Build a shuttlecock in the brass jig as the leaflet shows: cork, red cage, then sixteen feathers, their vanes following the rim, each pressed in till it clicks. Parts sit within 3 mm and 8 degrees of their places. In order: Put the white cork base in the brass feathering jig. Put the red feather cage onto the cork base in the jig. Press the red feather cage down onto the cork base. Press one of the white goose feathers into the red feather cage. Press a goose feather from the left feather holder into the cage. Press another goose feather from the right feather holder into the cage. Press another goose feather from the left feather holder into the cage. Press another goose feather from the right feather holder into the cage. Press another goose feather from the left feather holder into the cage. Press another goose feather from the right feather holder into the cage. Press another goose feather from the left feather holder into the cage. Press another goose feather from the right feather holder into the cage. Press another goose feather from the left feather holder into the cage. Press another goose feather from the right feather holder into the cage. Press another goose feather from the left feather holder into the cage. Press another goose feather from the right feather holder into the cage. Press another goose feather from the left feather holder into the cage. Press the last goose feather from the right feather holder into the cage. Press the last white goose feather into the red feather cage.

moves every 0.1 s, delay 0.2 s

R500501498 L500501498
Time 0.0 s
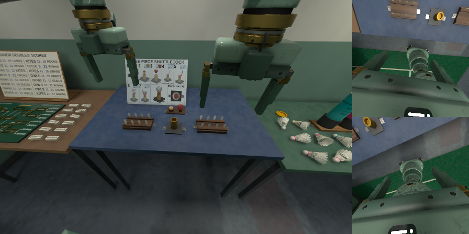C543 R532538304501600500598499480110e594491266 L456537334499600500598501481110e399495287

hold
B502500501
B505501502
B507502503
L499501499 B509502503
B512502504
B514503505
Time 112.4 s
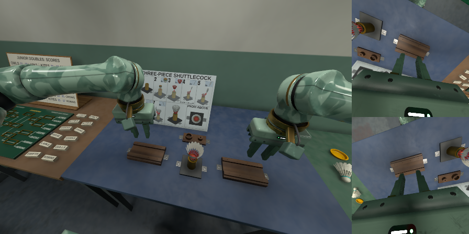C542 R564580300500600500403500524030e624531262 L470580319500600500400500504030e399527305

done
